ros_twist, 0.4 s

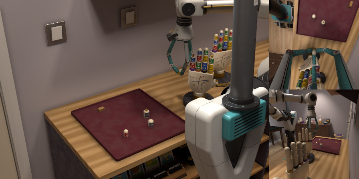R 530 -291 192, 0 1 -100, 93 -38 0, 12, tips 0 -12 198, 10 7 198, -11 7 199. Base. Camera -454 647 873, 71 -51 -49, -59 -81 -1

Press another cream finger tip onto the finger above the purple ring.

twist: {linear: {x: 0.046, y: -0.143, z: 0.160}, angular: {x: 0.01, y: 0.02, z: 0.08}}
gripper: {position: 0.000}
thumb: {thumb_x: 0.000, thumb_y: 0.000, thumb_z: 0.000}
index: {index_x: 0.000, index_y: 0.000, index_z: 0.000}
middle: {middle_x: 0.000, middle_y: 0.000, middle_z: 0.000}
cmd_vel: {linear: {x: 0.000, y: 0.000}, angular: {z: 0.000}}
